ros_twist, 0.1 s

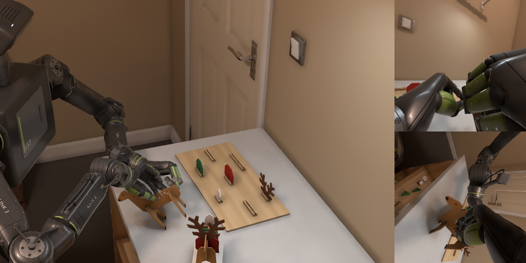R 436 -12 906, 67 14 -73, -33 94 -12, 0, tips 17 44 123, 22 58 124, 3 55 121, -12 66 122, -28 68 109. L 491 29 894, 60 -65 -47, -79 -36 -50, 0, tips 15 -38 124, 16 -52 126, 7 -45 65, -10 -42 59, -22 -40 53. Base. Camera 793 -1266 1947, -15 83 -53, 98 19 1

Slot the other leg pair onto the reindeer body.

right_twist: {linear: {x: 0.063, y: 0.016, z: 0.003}, angular: {x: -0.14, y: 0.58, z: 0.01}}
right_gripper: {position: 0.000}
right_thumb: {thumb_x: 0.000, thumb_y: 0.000, thumb_z: 0.000}
right_index: {index_x: 0.000, index_y: 0.000, index_z: 0.000}
right_middle: {middle_x: 0.000, middle_y: 0.000, middle_z: 0.000}
right_ring: {ring_x: 0.000, ring_y: 0.000, ring_z: 0.000}
right_little: {little_x: 0.000, little_y: 0.000, little_z: 0.000}
left_twist: {linear: {x: 0.055, y: 0.021, z: -0.039}, angular: {x: -0.15, y: 0.63, z: 0.00}}
left_gripper: {position: 0.000}
left_thumb: {thumb_x: 0.000, thumb_y: 0.000, thumb_z: 0.000}
left_index: {index_x: 0.000, index_y: 0.000, index_z: 0.000}
left_middle: {middle_x: 0.000, middle_y: 0.000, middle_z: 0.000}
left_ring: {ring_x: 0.000, ring_y: 0.000, ring_z: 0.000}
left_little: {little_x: 0.000, little_y: 0.000, little_z: 0.000}
cmd_vel: {linear: {x: 0.000, y: 0.000}, angular: {z: 0.00}}
